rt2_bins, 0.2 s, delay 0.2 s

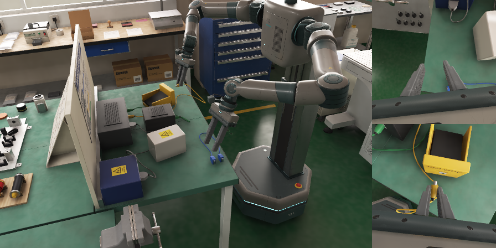R 558 -297 106, 34 10 -94, 29 -96 0, 16. L 665 391 172, 42 7 -91, 17 -99 0, 49. Base. Camera 1080 1270 968, -27 -77 -58, -93 36 -4

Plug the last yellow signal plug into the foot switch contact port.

0 129 128 121 128 128 128 255 128 128 128 128 128 128 158 128 128 128
